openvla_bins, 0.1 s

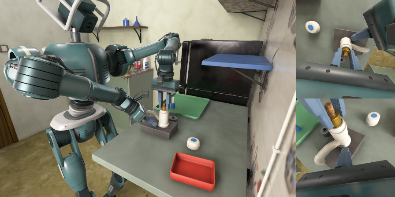R 28 113 705, 71 58 40, 23 34 -91, 0. L 72 33 688, 0 94 35, -83 -20 52, 23. Base. Camera 1308, 0 -93 -36

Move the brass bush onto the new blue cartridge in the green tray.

128 128 128 128 128 128 1 128 121 125 128 128 128 1 128 128 128
